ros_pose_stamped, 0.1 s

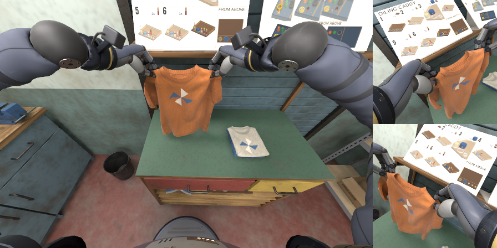R 526 -85 1240, 29 40 -87, 91 18 38, 0, tips 14 54 119, 24 57 126, 4 59 127, -12 50 122, -28 52 110. L 530 108 1240, 27 -41 -87, -90 21 -38, 0, tips 15 -52 119, 25 -58 126, 3 -57 125, -12 -51 122, -28 -53 109. Base. Head 0 47. Camera 133 0 1434, 68 0 -73, 0 -100 0
right_pose: {position: {x: 0.5256, y: -0.0849, z: 1.2399}, orientation: {x: -0.589, y: -0.767, z: -0.256, w: 0.009}}
right_gripper: {position: 0.0000}
right_thumb: {thumb_x: 0.0137, thumb_y: 0.0535, thumb_z: 0.1187}
right_index: {index_x: 0.0243, index_y: 0.0568, index_z: 0.1259}
right_middle: {middle_x: 0.0041, middle_y: 0.0586, middle_z: 0.1270}
right_ring: {ring_x: -0.0123, ring_y: 0.0503, ring_z: 0.1221}
right_little: {little_x: -0.0280, little_y: 0.0519, little_z: 0.1096}
left_pose: {position: {x: 0.5304, y: 0.1075, z: 1.2401}, orientation: {x: 0.574, y: -0.778, z: 0.255, w: 0.013}}
left_gripper: {position: 0.0000}
left_thumb: {thumb_x: 0.0153, thumb_y: -0.0522, thumb_z: 0.1190}
left_index: {index_x: 0.0245, index_y: -0.0578, index_z: 0.1261}
left_middle: {middle_x: 0.0035, middle_y: -0.0575, middle_z: 0.1251}
left_ring: {ring_x: -0.0123, ring_y: -0.0514, ring_z: 0.1217}
left_little: {little_x: -0.0276, little_y: -0.0529, little_z: 0.1090}
base: {forward: 0.0000, left: 0.0000, turn_left: 0.000}
head: {pan: -0.002, tilt: 0.819}

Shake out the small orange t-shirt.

right_pose: {position: {x: 0.4205, y: -0.0828, z: 1.2384}, orientation: {x: -0.572, y: -0.800, z: -0.168, w: 0.073}}
right_thumb: {thumb_x: 0.0198, thumb_y: 0.0749, thumb_z: 0.1046}
right_index: {index_x: 0.0192, index_y: 0.0345, index_z: 0.1155}
right_middle: {middle_x: 0.0050, middle_y: 0.0441, middle_z: 0.1198}
right_ring: {ring_x: -0.0123, ring_y: 0.0502, ring_z: 0.1221}
right_little: {little_x: -0.0279, little_y: 0.0528, little_z: 0.1095}
left_pose: {position: {x: 0.4250, y: 0.1089, z: 1.2386}, orientation: {x: 0.557, y: -0.811, z: 0.165, w: 0.077}}
left_thumb: {thumb_x: 0.0196, thumb_y: -0.0755, thumb_z: 0.1042}
left_index: {index_x: 0.0193, index_y: -0.0347, index_z: 0.1152}
left_middle: {middle_x: 0.0046, middle_y: -0.0466, middle_z: 0.1200}
left_ring: {ring_x: -0.0125, ring_y: -0.0520, ring_z: 0.1217}
